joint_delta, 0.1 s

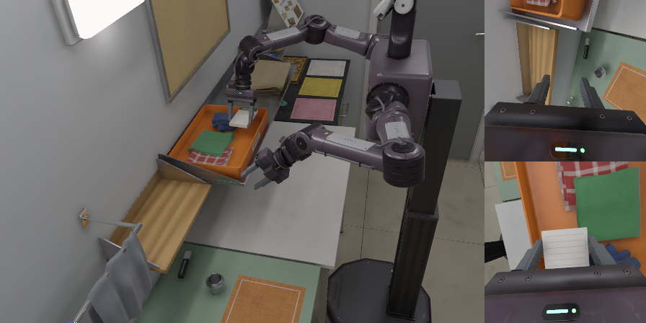R joints 105 10 -103 60 -68 29 62, 609 30 455, 4 37 -93, 100 -9 0, 74. L joints 57 104 -63 138 -40 -30 31, 472 368 441, 76 9 -65, -64 -8 -76, 50. Torso joints 944. Base. Camera 117 1398 1324, 28 -75 -59, -95 -28 -8

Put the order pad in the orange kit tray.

R493462489465505517474494 L500500500500499500500500 B500500500
